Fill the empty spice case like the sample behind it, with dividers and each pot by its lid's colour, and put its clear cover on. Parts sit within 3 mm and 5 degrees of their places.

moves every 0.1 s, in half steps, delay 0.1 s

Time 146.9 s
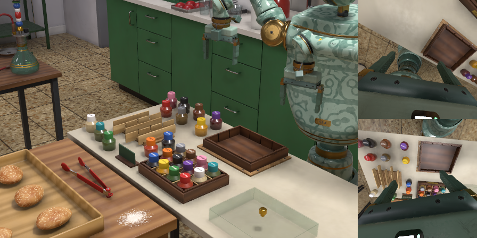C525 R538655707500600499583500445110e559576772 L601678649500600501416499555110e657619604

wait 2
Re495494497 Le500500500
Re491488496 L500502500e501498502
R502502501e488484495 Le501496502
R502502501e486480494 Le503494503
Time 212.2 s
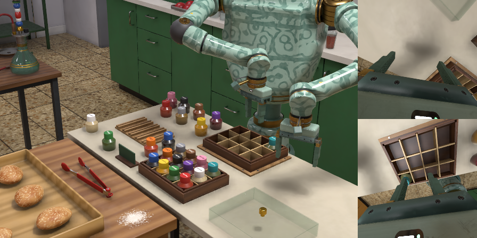C525 R565701678501600500441501581054e501626707 L595709614500600500413500549110e657630641

R397502533500506500500
R399500533500506500500
R397500533502508501500
R399500533502506501500
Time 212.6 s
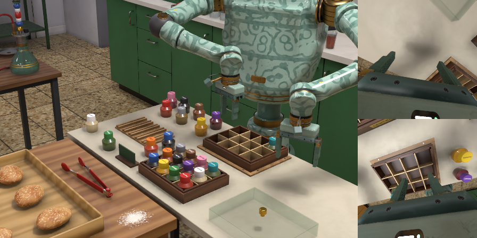C525 R543701686501600499445501583054e482624720 L595709614500600500413500549110e657630641

R401500532501506502500
R401500532500506500500
R399500533500506500500
R400500535501506502500
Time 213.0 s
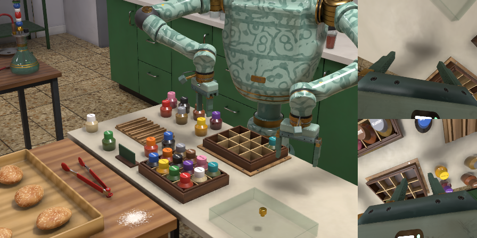C525 R520701693501600500449501586054e468622738 L595709614500600500413500549110e657630641

R401500532502506501500
R400500530502506499500
R401500532500506500500
R399500533501508502500
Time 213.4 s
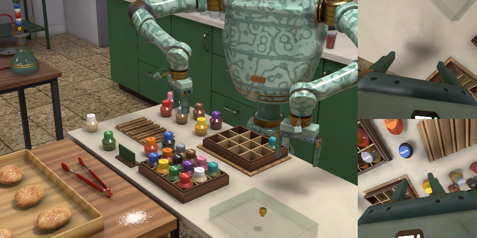C525 R498701700501600500453500588054e461620757 L595709614500600500413500549110e657630641

R401498532501508502500
R399498531500506500500
R399500531500506500500
R401500532501506502500
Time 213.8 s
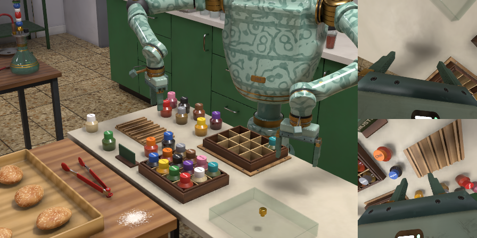C525 R475701707501600500457500590054e458618772 L595709614500600500413500549110e657630641

R401500532501506502500
R401500532500506500500
R400500530500506500500
R399500531501506502500e500494508
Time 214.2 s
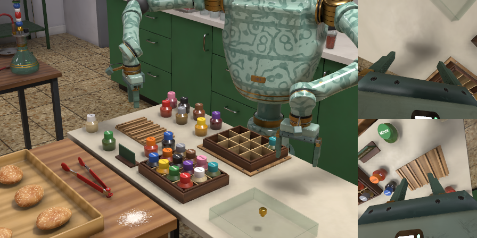C525 R453701714501600500462500592054e458618781 L595709614500600500413500549110e657630641

R400498530501506502500
R402502530499506502500
R401510532499506502500
R409526530501504502500
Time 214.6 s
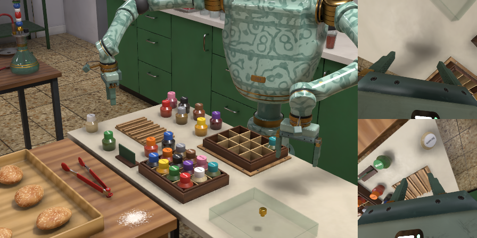C525 R431701721501600500466500594054e459618782 L595709614500600500413500549110e657630641

R420546525
R444554516501502502500
R473548508
R492534502
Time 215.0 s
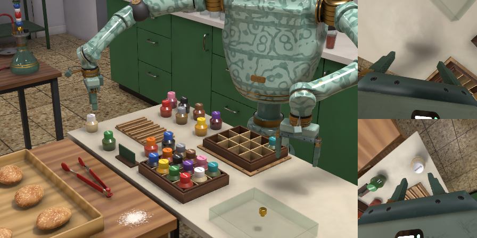C525 R413710727501600500469500595054e459624773 L595709614500600500413500549110e657630641

hold
hold
hold
hold
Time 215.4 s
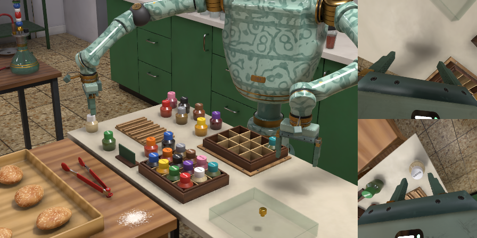C525 R412714727501600500469500595054e460627771 L595709614500600500413500549110e657630641

hold
hold
R502500499
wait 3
R496512501
R492528500
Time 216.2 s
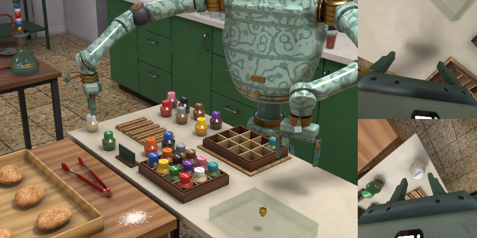C525 R413714727500600500469500595054e460627771 L595709614500600500413500549110e657630641

R494534500
R498532499
R500520500
R500508500
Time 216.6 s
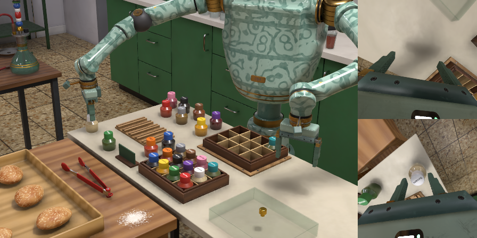C525 R411721727501600500469500595054e462632766 L595709614500600500413500549110e657630641

R501504502
hold
hold
R500498500500500500460
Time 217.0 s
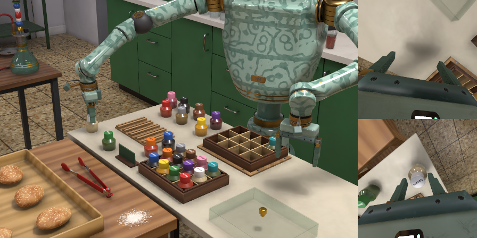C525 R411723727500600500469500595054e462633765 L595709614500600500413500549110e657630641

R500498500500500500460
R500498500500500500460
R500498500500500500490
R500496500500500500490
R502480501500500500490
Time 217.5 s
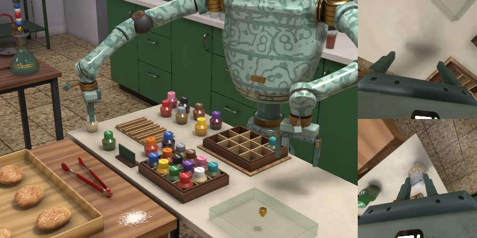C525 R411723727501600500469500595033e462633765 L595709614500600500413500549110e657630641

R506458500e485462527
R525436493
R549422482
R573434473
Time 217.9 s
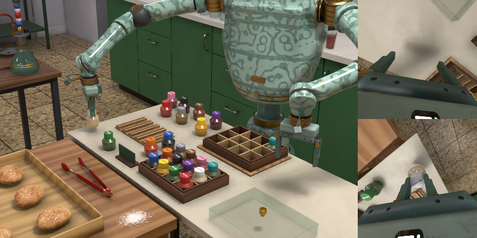C525 R413715726500600500469500595033e460626771 L595709614500600500413500549110e657630641

R592454466
R602474463
R603490461
R605496460e499492488
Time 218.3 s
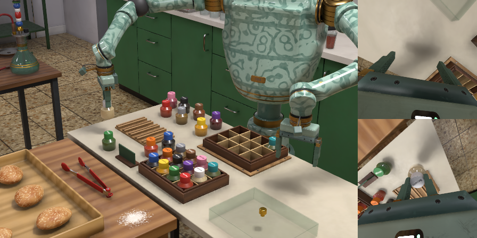C525 R432704719500600500469500595033e459619779 L595709614500600500413500549110e657630641

R607498459e498492480
R605498460e499496475
R605500460
R601498461
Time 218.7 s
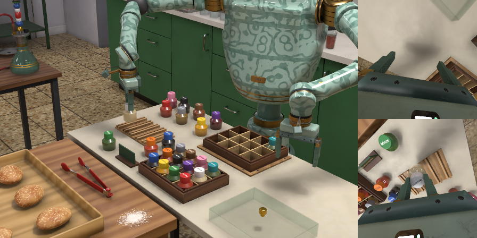C525 R455704710500600500469500595033e458618775 L595709614500600500413500549110e657630641

R604498462
R604498462
R601500461
R603500461
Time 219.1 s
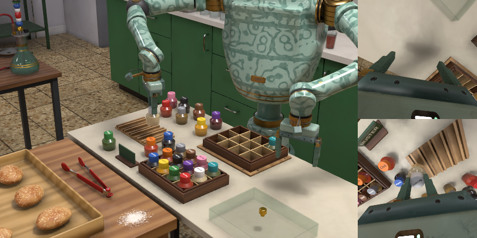C525 R478703701500600500469500595033e459619764 L595709614500600500413500549110e657630641

R603498461e520502424
R604498462
R604498462
R603498461
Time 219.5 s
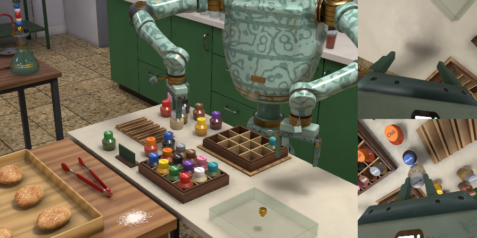C525 R501704692500600501469500595033e464621747 L595709614500600500413500549110e657630641

R601498461
R600498464498500501500
R603498461
R605498460
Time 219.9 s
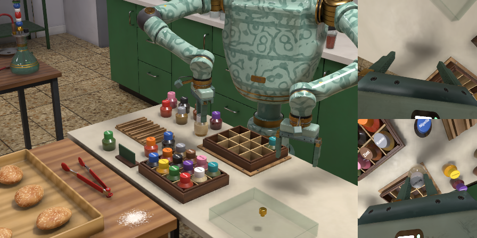C525 R523704683500600500469500595033e474623729 L595709614500600500413500549110e657630641

R603498461
R601498461
R602498463
R601498461
